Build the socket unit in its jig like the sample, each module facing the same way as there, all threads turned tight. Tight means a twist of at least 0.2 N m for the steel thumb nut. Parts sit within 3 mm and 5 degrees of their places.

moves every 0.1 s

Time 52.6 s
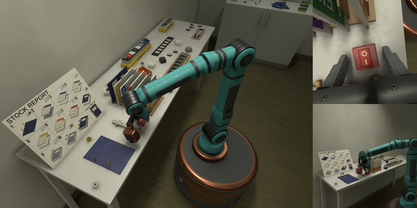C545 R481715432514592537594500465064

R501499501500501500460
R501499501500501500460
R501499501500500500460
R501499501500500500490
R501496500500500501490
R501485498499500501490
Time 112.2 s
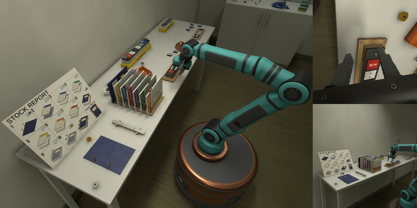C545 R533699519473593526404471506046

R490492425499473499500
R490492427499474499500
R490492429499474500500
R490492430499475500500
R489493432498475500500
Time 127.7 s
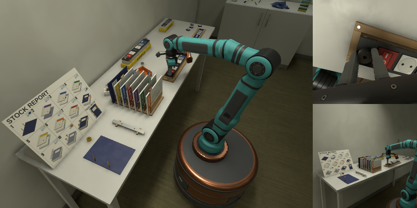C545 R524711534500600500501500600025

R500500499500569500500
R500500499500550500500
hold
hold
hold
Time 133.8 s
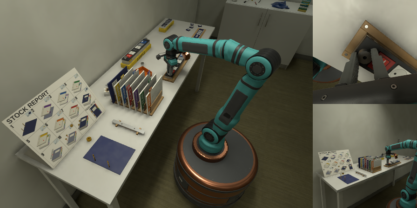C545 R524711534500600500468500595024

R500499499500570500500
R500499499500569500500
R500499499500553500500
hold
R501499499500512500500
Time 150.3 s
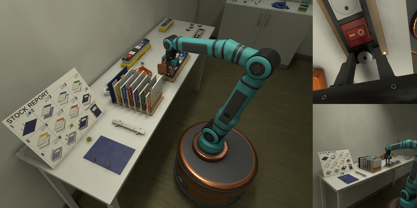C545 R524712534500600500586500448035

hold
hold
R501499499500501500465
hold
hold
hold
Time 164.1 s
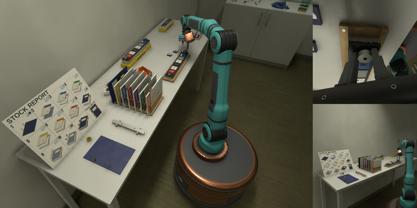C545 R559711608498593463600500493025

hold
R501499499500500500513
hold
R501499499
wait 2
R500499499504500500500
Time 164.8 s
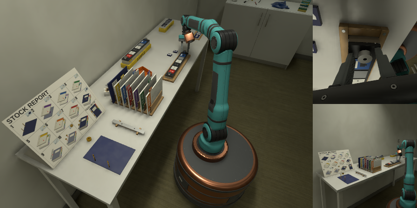C545 R559711608498593462600500493038

R500498499509500500500
R500498499514500500500
R501497499518500500500
R501498500520500499500
R501498500520500499500
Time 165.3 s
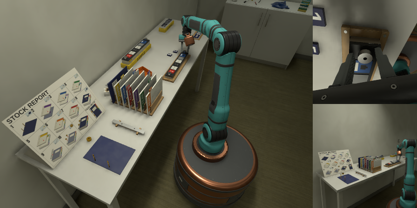C545 R559711608499598480600500493038

R500498500518500499500
R500498499515500499500
R500498499510500500500
hold
hold
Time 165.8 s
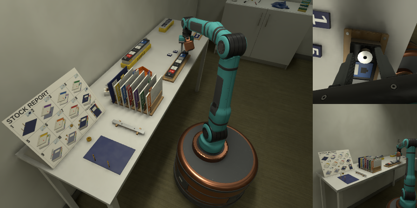C545 R559711608500600499600500493038

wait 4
R501498498
hold
hold
R501499498500500500462
hold
hold
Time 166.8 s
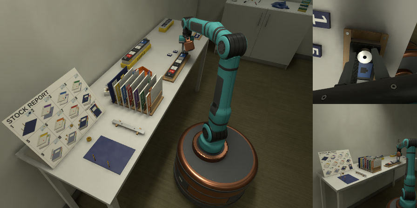C545 R559711608500600500600500493025

hold
R500499499500513500500
R500499499500535500500
R500499499500555499500
R501499499500567499500
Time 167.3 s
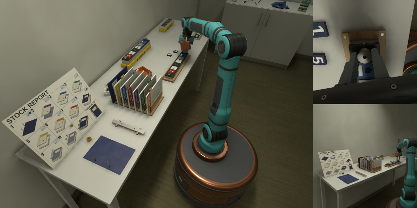C545 R559711608500600500593500463025

R501499498500571499500
R501499498500572500500
R501499498500573500500
R501499498500573500500
R501499498500573500500
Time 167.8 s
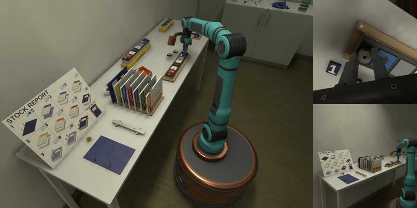C545 R559711608500600500516500401025

R501499498500573499500
R501499498500573499500
R501499498500572499500
R501499498500572500500
R501499498500573500500
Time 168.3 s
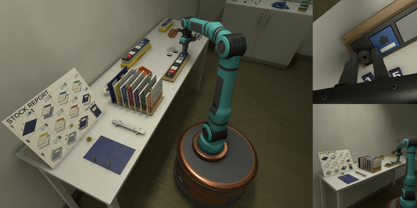C545 R559711608500600500423500436025

R501499497500573499500
R501499497500573499500
R500499497500573499500
R500499497500573499500
R500499497500573500500
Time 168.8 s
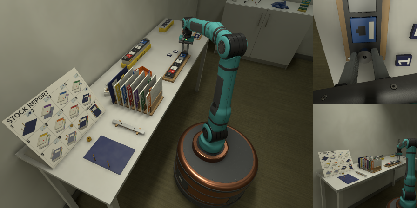C545 R559711609500600500406500535025

R500499497500572500500
R500499498499572500500
R500499498499572500500
R500499498499573500500
R500499498499573500500
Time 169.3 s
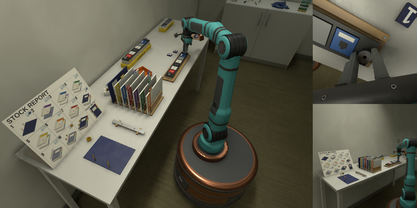C545 R560711608500600501483499598025

R499499498499573500500
R499499498499573500500
R499499498500573500500
R500499498500566500500
R500499498500545501500
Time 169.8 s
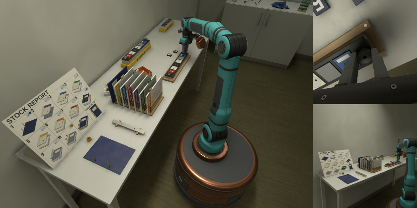C545 R559711608501600500569499572025

hold
hold
hold
hold
R500499499500477500510
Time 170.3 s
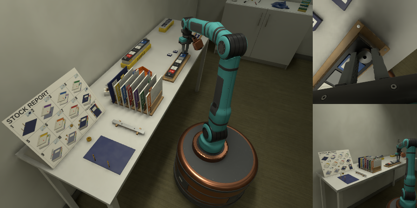C545 R559711608500600500587500549025

R500499499500455500500
R500498499499437500500
R501498499500431500500
R501498499500430500500
R501499498500429501500
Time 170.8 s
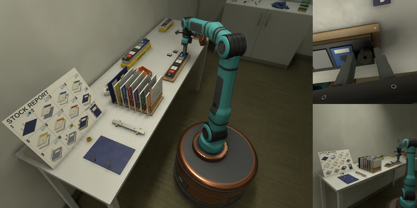C545 R559711608500600500527500596035

R500499498500429500500
R500499499500429500500
R500498499501430500500
R501498499500430501500
R501498499500430501500
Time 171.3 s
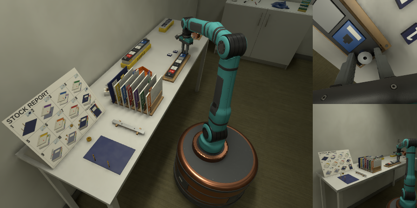C545 R559711608500600500432501574035

R501499499500429501500
R501499499501429501500
R501499498501429501500
R501498498500430500500
R500498499500430500500
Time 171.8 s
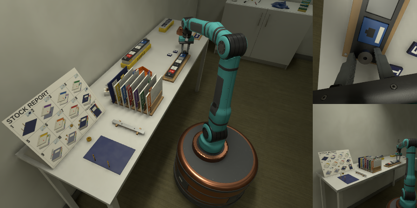C545 R559711608500600500400500491035

R500498499500430500500
R501499499500429501500
R501499499500429501500
R501499499500429501500
R500498499500430500500
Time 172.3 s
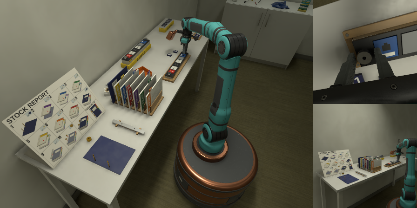C545 R559711608500600500464500407035

R500498499500430500500
R500498499500430500500
R501499499499429500500
R501499499499431500500
R501499499499448500500
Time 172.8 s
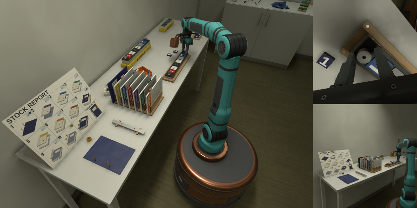C545 R559711608500600500551500414035

R501498499500470500500
R501498499500488500500
hold
R500499499
hold
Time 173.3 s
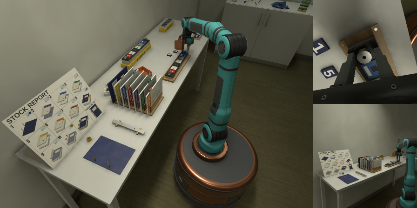C545 R559711608500600500579500438035

hold
R501499499500523500465
R501499499500545500500
R501499499500563500500
R501499499500568500500
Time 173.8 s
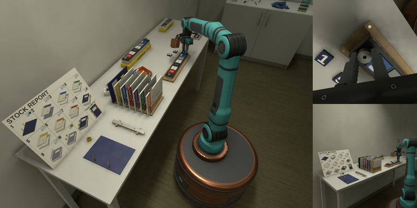C545 R559711608500600500549500413024

R501499498500570500500
R501499498500571500500
R501499498500571500500
R501499498500571499500
R501499498500570499500
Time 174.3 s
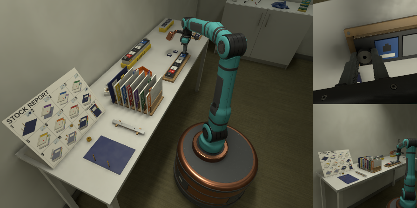C545 R559711608500600500462500408024

R501499498500570499500
R501499498500570500500
R501499498500571500500
R501499498500571499500
R500499497500571499500
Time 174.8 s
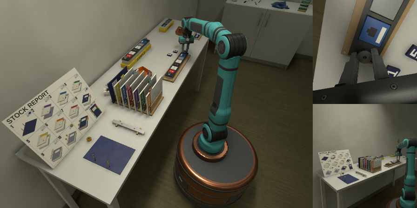C545 R559711609500600500400500494024

R500499497500570499500
R500499497500570499500
R500499498500570500500
R500499498500571500500
R500499498500571500500
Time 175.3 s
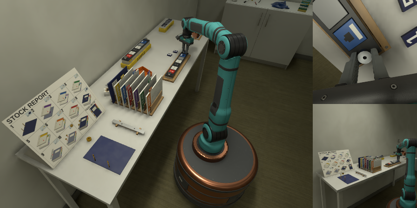C545 R559711608500600500442500581024

R500499498500571500500
R500499498500571500500
R500499498499570500500
R500499498499570500500
R500499498499570500500
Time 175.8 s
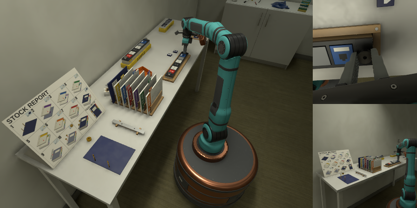C545 R559711608500600500538500593024

R500499498500569500500
R500499498500553500500
hold
R500499498499512501500
hold
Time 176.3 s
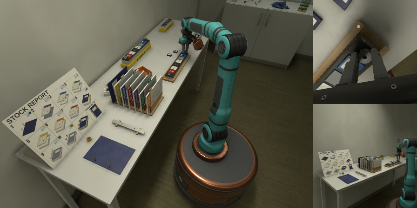C545 R559711608501600500586499550023

hold
hold
R500499498500477500512
R500498498500455500500
R500498499500437501500
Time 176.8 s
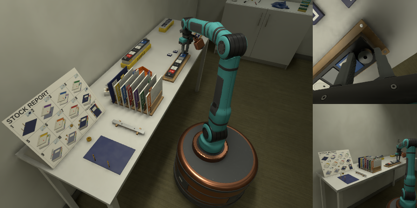C545 R559711608501600500576500565035

R501498499500432501500
R501499499500430500500
R500499499500430500500
R500498499500430500500
R500498499500430500500
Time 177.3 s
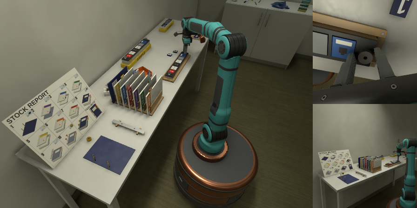C545 R559711608500600499487501599035

R501498499500430501500
R501499499501430501500
R501499499501430501500
R501499498501430500500
R500498498500430500500
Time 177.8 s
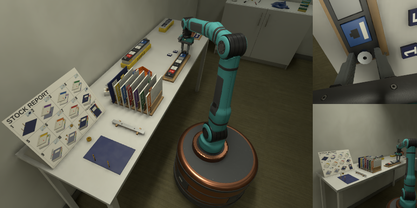C545 R559711608500600500414500551035

R500498499500430500500
R501498499500430501500
R501499499500430501500
R501499499500430501500
R501499499500430501500
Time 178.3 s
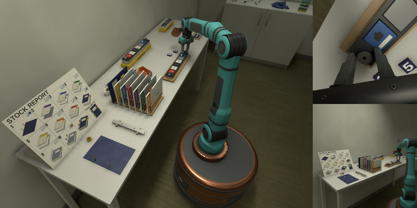C545 R559711608500600500416500446035

R501498499500430501500
R501498499500430500500
R500498499500430500500
R500499499500429500500
R500499499500430500500
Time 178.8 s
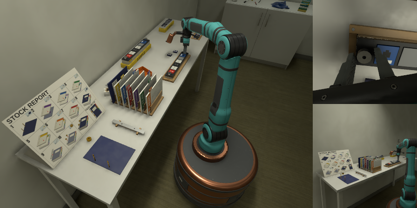C545 R559711608500600500490500400035

R501499499499430500500
R501498499499430500500
R501498499499430500500
R501498499500430500500
R500499499500446500500
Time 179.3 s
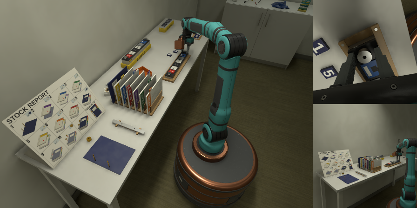C545 R559711608500600500585500447035

R500499499500468500500
R500499499500487500500
hold
hold
hold
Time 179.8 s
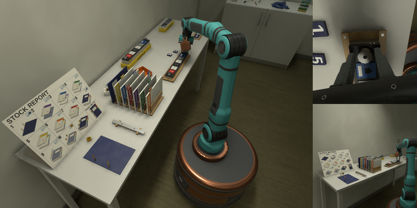C545 R559711608500600500596500473035

R501499499500522500465
R501499499500545500500
R501499499500562500500
R501499499500568500500
R501499499500570500500
